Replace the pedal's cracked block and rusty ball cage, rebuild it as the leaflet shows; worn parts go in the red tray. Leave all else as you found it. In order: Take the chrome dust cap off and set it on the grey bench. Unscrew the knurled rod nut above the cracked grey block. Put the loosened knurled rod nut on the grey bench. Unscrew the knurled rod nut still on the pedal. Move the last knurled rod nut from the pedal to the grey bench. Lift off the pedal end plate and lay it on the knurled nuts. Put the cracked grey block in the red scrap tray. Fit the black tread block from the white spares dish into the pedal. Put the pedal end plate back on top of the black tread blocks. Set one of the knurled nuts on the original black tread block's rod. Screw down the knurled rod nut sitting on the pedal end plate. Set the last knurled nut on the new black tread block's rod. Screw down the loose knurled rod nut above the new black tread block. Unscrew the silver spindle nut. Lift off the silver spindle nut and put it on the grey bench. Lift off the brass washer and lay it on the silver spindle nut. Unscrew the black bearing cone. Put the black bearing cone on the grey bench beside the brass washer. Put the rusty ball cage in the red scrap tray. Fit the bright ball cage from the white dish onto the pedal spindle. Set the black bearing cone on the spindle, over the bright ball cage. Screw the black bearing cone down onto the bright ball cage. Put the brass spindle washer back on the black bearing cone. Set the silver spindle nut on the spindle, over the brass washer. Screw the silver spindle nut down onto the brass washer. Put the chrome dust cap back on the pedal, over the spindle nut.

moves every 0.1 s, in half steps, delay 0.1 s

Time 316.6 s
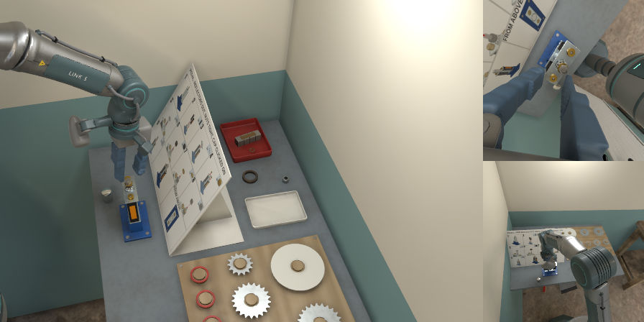C548 R437752455486598490418482445034e383632418

R526496450
hold
R498496501
R496496501
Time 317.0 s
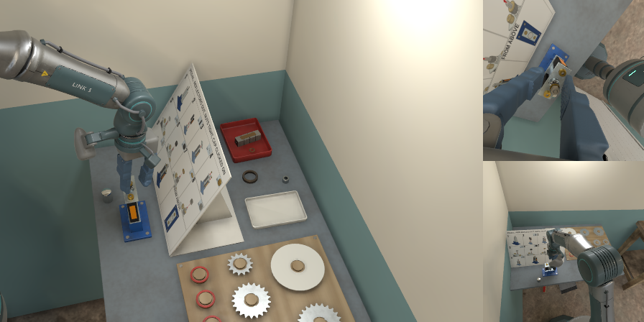C548 R442751447485599491418483445034e385632414

R499496498
R503498503
R505498515
R484498543
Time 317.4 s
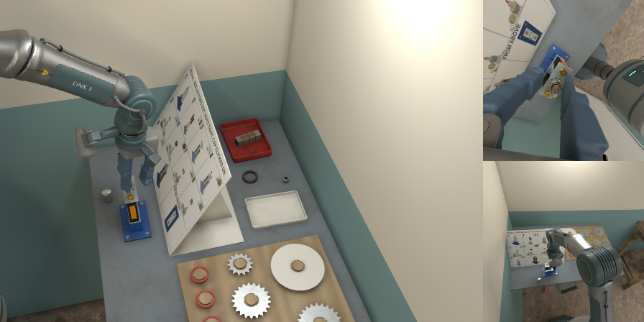C548 R442751448485598490419482445034e386633415

R467498569
R468498554
R483498512
R509498462
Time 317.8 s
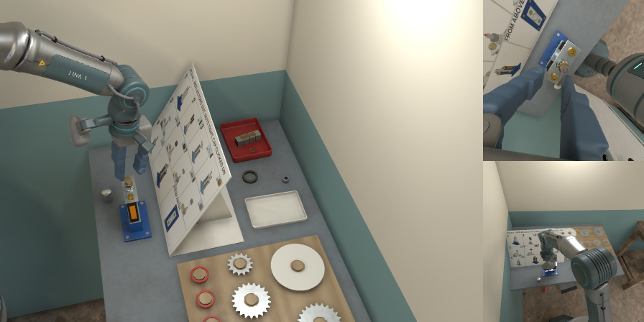C548 R437751457486598490418482445034e384633419

R531496436
R535496456
R519498494
R488498541
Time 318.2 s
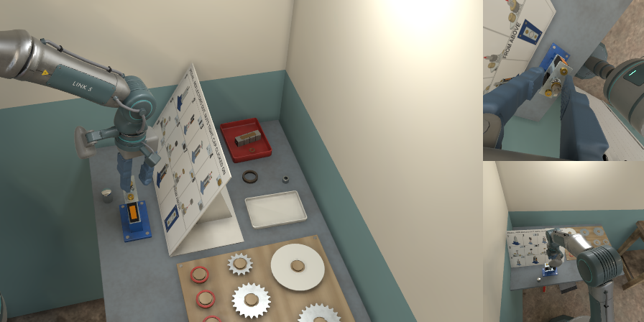C548 R442751448485598491418482445034e386632415

R467498569499500498500
R466498554
R481498514
R508498466
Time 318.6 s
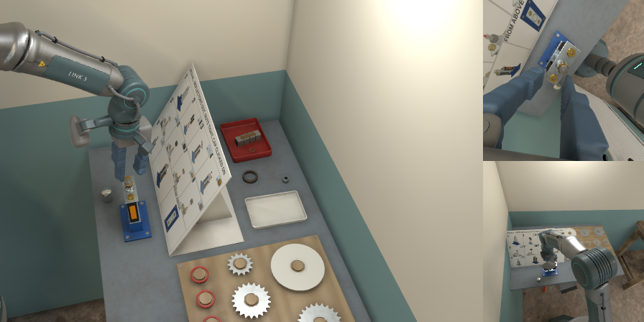C548 R437751456486598490418482445034e383632418

R531496438500502500500
R534496454500508500500
R517498493500514500500
R490498541499516498500
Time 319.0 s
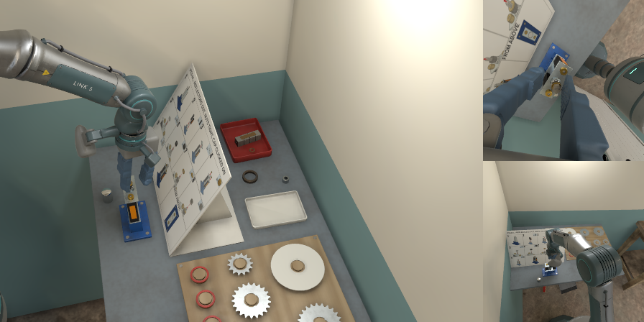C548 R442751448484598491416482449034e386633415

R472498571501518498500
R469498564501518498500
R482500529505518496500
R502500474504516499500
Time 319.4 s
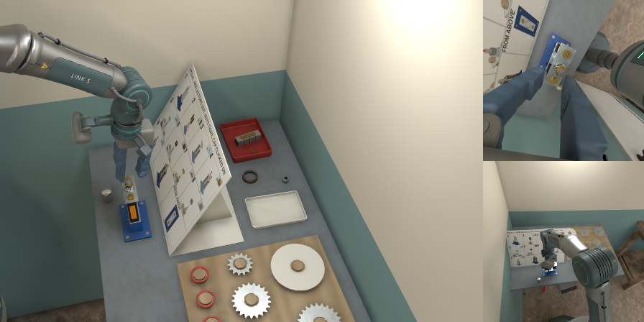C548 R438751456484598491411482459034e385633418

R518496436504518499500
R523496447502518499500
R515496489500518500500
R499498544500516500500
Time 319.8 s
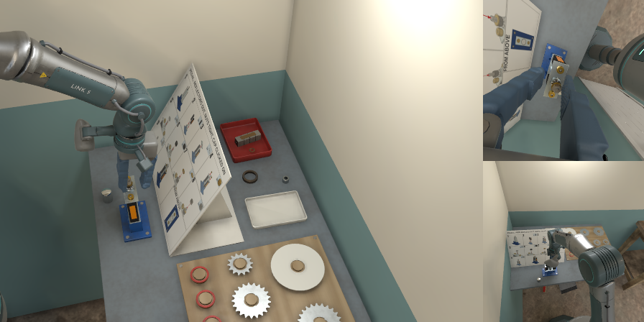C548 R441751448482598494406481471034e386632414

R490498576501518498500
R486500569503518497500
R490500528499518498500
R494500468498516501500
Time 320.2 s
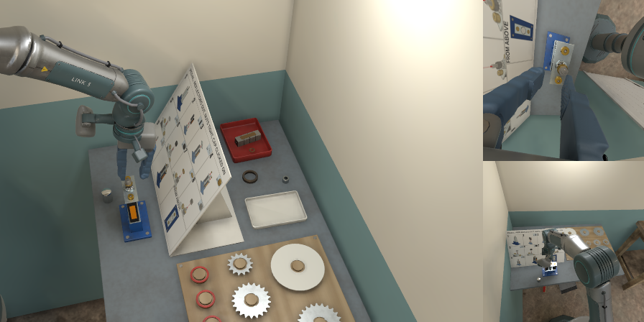C548 R439751458483598497403483481034e385633417

R500494431500516500500
R501494441
R499496475
hold
